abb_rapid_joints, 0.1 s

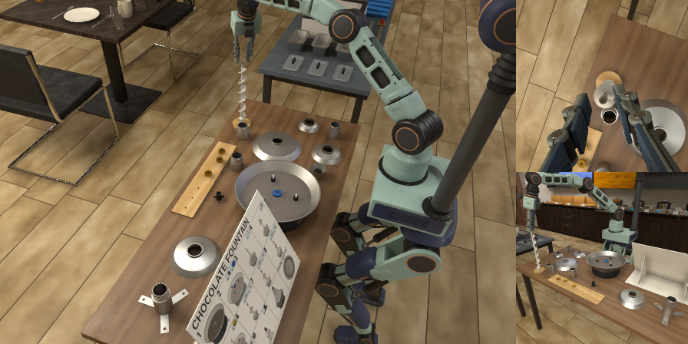R joints 28 49 21 45 -25 77 -138, 675 -274 1031, 15 -20 -97, -81 -59 0, 30. Torso joints 294. Base. Camera 166 1033 1777, 22 -69 -69, -94 -34 4
MoveAbsJ [28.0,49.2,20.8,44.5,-24.8,77.3,-138.5], vmax, fine, tool0;
g_MoveTo 30.1;
Set_torso [294.1];
Set_base [0.0,0.0,0.0];

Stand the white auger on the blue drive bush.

MoveAbsJ [28.2,49.5,20.5,46.6,-25.1,75.1,-137.9], vmax, fine, tool0;
Set_base [-0.1,0.2,0.0];
